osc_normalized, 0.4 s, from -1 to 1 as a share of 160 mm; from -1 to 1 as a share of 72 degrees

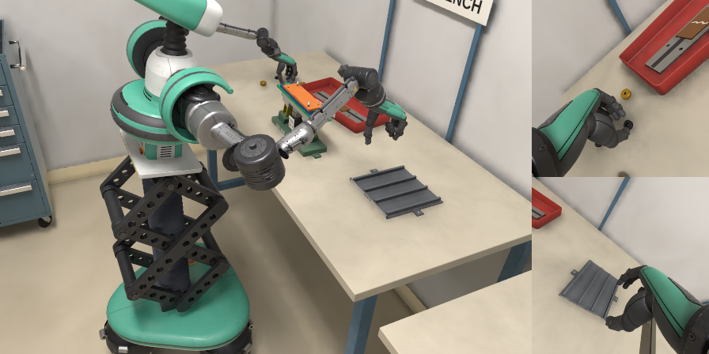R 490 -410 1074, 1 0 -100, 100 -1 1, 65, tips 15 6 125, 24 86 126, 6 87 125, -10 40 66, -21 39 59. L 612 386 874, 0 0 -100, -100 1 0, 22, tips 14 -29 124, 21 -65 125, 4 -65 125, -13 -66 121, -28 -68 109. Base. Camera -279 -1309 1750, 35 73 -58, 91 -41 2

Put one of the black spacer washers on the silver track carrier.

[0.000, 0.000, 0.000, 0.000, 0.000, 0.000, -0.37, 0.000, 0.000, 0.000, 0.000, 0.000, 0.000, 0.000, 0.000, 0.000, 0.000, 0.000, 0.000, 0.000, 0.000, 0.000, 0.000, 0.000, 0.000, 0.000, 0.000, 0.000, -0.03, 0.002, 0.196, 0.008, -0.025, -0.198, -0.001, 0.006, 0.146, -0.210, 0.013, 0.151, -0.150, 0.031, 0.119, -0.069, 0.000, 0.000, 0.000]
